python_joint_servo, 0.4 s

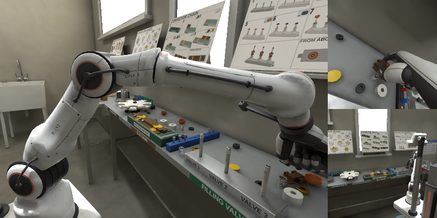R joints 57 31 69 10 61 -63, 535 -552 49, 0 1 -100, 93 -37 0, 0, tips 47 111 134, 41 156 173, 7 57 90, -14 54 83, -31 53 77. Torso joints 267. Base. Camera -39 -573 364, 72 64 -25, 67 -75 1
arm.servo_j([0.991, 0.536, 1.205, 0.177, 1.060, -1.093])
arm.gripper.move(0.000)
arm.move_thumb(0.047, 0.111, 0.134)
arm.move_index(0.041, 0.156, 0.173)
arm.move_middle(0.007, 0.057, 0.090)
arm.move_ring(-0.014, 0.054, 0.083)
arm.move_little(-0.031, 0.053, 0.077)
torso.move(0.267)
base.move(0.000, 0.000, 0.000)

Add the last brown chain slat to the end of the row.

arm.servo_j([0.992, 0.535, 1.216, 0.184, 1.050, -1.096])
arm.move_little(-0.031, 0.053, 0.078)
